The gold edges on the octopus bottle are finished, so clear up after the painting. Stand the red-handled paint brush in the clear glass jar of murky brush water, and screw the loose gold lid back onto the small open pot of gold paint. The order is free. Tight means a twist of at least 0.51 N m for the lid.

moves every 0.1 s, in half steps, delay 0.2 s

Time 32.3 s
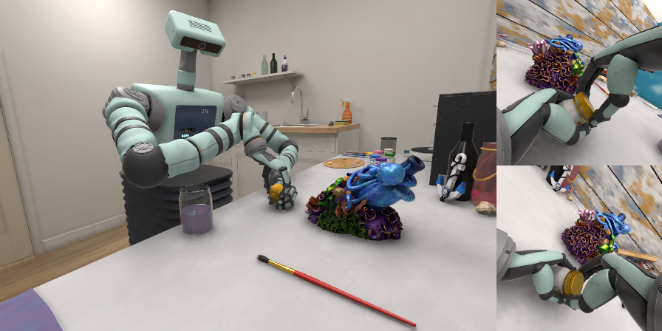C511 R516552411500600499576500435032t514518604i518564605m504562605e445523376 L515560410442536427421500562010t514472601i520447603m504452602e542539527

hold
hold
hold
hold
hold
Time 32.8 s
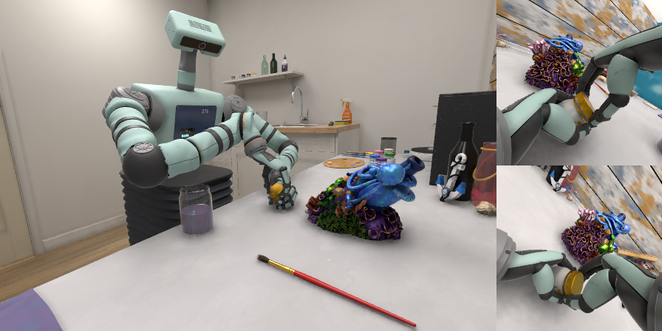C511 R516552411500600499576500435033t514518604i518564605m504563605e445523376 L515560410442536427421500562009t514472601i520447603m504452602e542539527

hold
hold
hold
hold
hold
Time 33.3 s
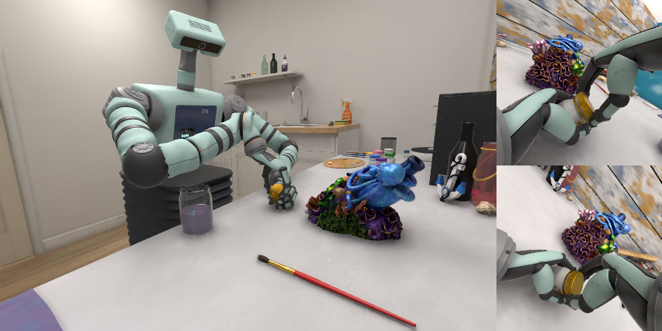C511 R516552411500600499576500435033t514518604i518564605m504563605e445523376 L515560410442536427421500562009t514472601i520447603m504452602e542539527

hold
hold
hold
hold
hold
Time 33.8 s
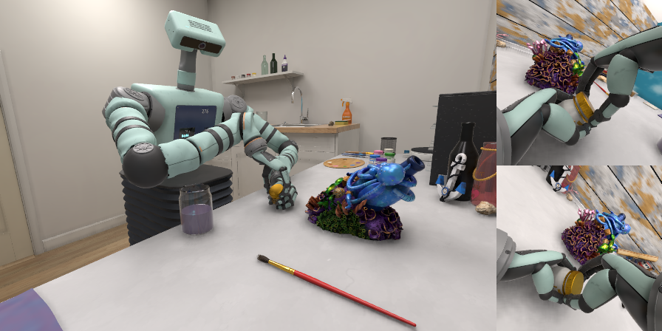C511 R516552411500600499576500435033t514518604i518564605m504563605e445523376 L515560410442536427421500562009t514472601i520447603m504452602e542539527

hold
hold
hold
hold
hold
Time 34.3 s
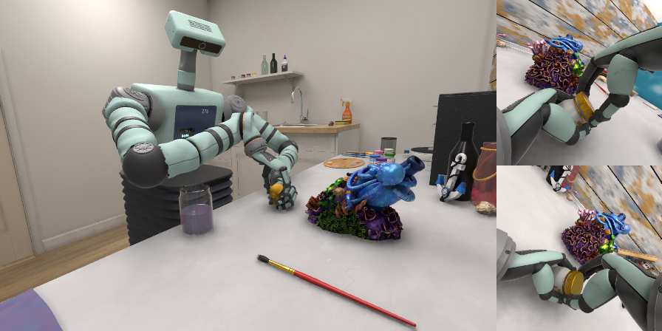C511 R516552411500600499576500435033t514518604i518564605m504563605e445523376 L515560410442536427421500562009t514472601i520447603m504452602e542539527

hold
hold
hold
hold
hold
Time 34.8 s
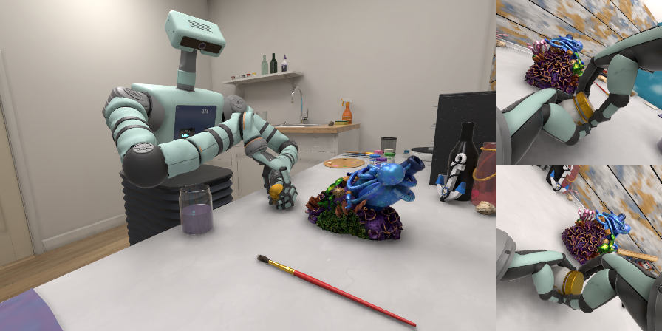C511 R516552411500600499576500435033t514518604i518564605m504563605e445523376 L515560410442536427421500562009t514472601i520447603m504452602e542539527

hold
hold
hold
hold
hold
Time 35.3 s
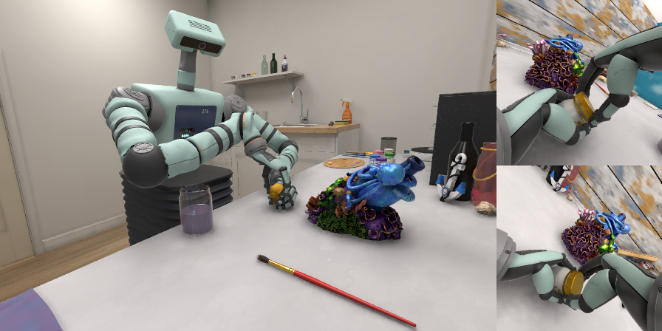C511 R516552411500600499576500435033t514518604i518564605m504563605e445523376 L515560410442536427421500562009t514472601i520447603m504452602e542539527

hold
hold
hold
hold
hold
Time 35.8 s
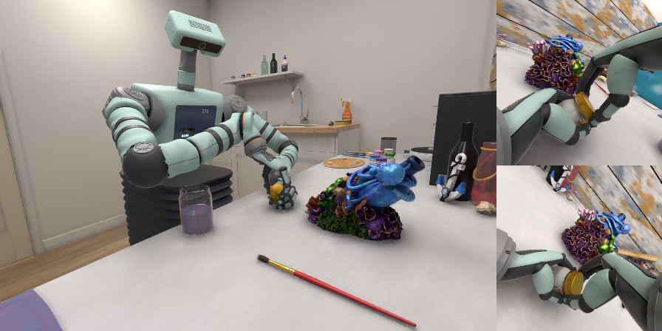C511 R516552411500600499576500435033t514518604i518564605m504563605e445523376 L515560410442536427421500562009t514472601i520447603m504452602e542539527

hold
hold
hold
hold
hold
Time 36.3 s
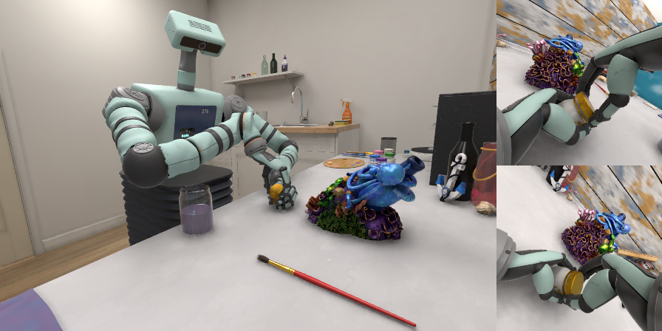C511 R516552411500600499576500435033t514518604i518564605m504563605e445523376 L515560410442536427421500562009t514472601i520447603m504452602e542539527

hold
hold
hold
hold
hold
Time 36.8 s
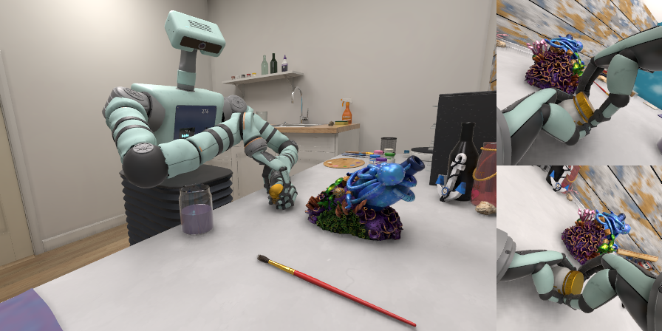C511 R516552411500600499576500435033t514518604i518564605m504563605e445523376 L515560410442536427421500562009t514472601i520447603m504452602e542539527

L499496501500500500500
hold
hold
hold
Li497518494m500504499
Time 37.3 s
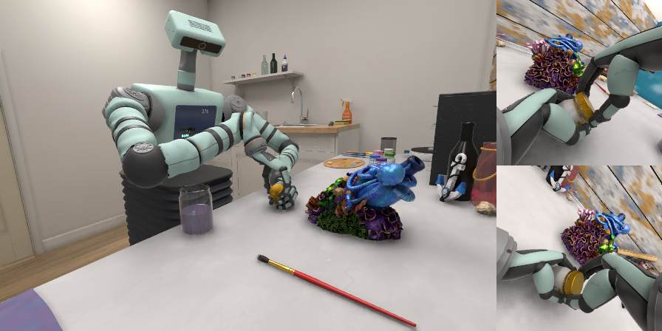C511 R516552411500600499576500435032t514518604i518564605m504563606e445523376 L515560410442536427422499562009t514472601i520447603m504452602e542538527

Lt501489497i498509498m500502500
Lt500501500i499500500m500499500
Ri498480494m501494498 Li500499500
Lt500501500m500498500
Li501500500m500498500
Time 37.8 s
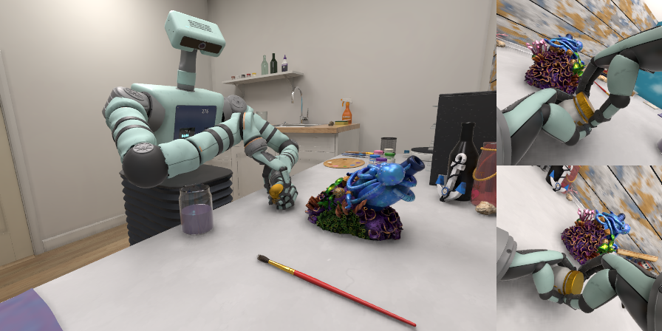C511 R516552411500600499576500435032t514518604i518564605m504563606e445523376 L515560410442536427422499562013t514473602i520446604m504451603e542538527

Lt500502500i500499500m500497500
Lt499511501i500490500m500488501
Lt499520502i498482501m500481502
Lt499520502i497476500m499474501
Rt503526491i499483497m501496500 Lt500513501i497479499m499482501
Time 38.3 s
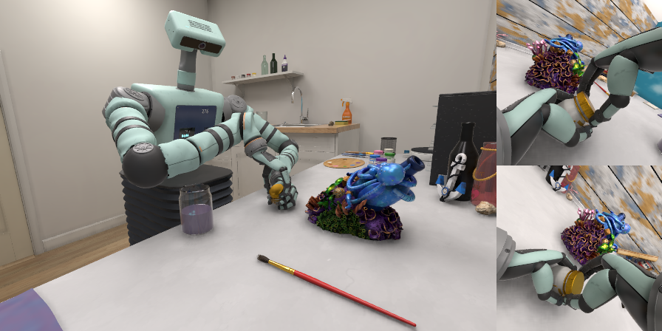C511 R516552411500600499576500435032t514518604i516564605m505563605e445523376 L515560410442536427422499562022t514477602i521441604m504445603e542539527

Rt502521494i499486498m501498500 Li495486498m500493501
Lt500501500i497497499m500502501
Rt500520494 L505492510t500506500i498498499m500498500
Rm501496499 L513482525499498499500i500499500
L520474534i501502501m500496500
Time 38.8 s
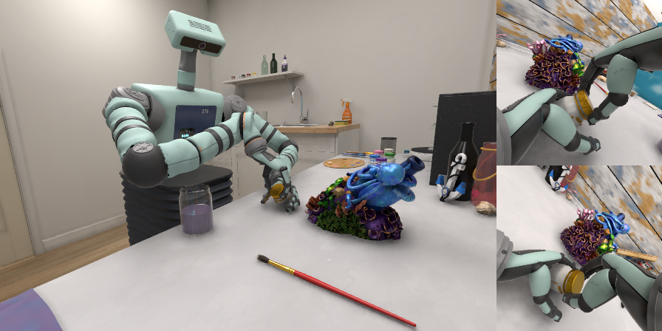C511 R516552411500600499576499435033t516519604i516566605m505564606e445523376 L515560410442536427421500562066t513496604i516413604m503423605e542539527

L523474537i502506502
L523476534
L521476530
Rt500522493i500483497m500494499 L515482522
Rt500519494i500485497m500496499
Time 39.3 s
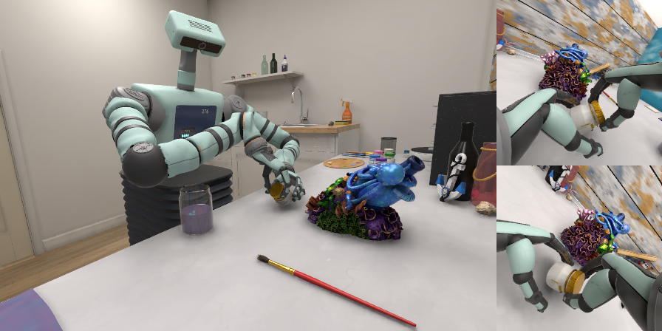C511 R516551411500600499576499435033t515519604i516566605m505564606e445523376 L520555417443536426421500561071t513502604i517417605m503419605e545534536

L499496501500498500500
Rt500519494m501495499
hold
hold
hold
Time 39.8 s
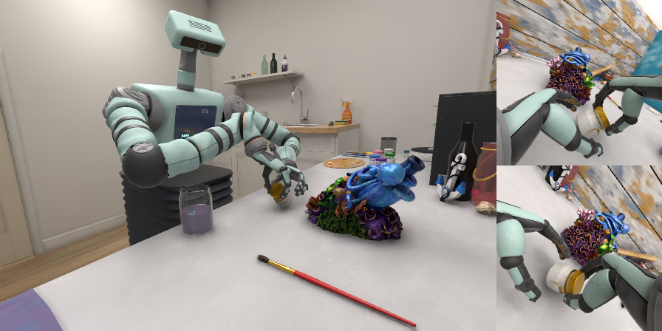C511 R516552411500600499576499435033t514519604i516566605m504564606e445523376 L523552421444536426420500560070t513502604i518419605m503419605e546532539

hold
hold
hold
hold
hold
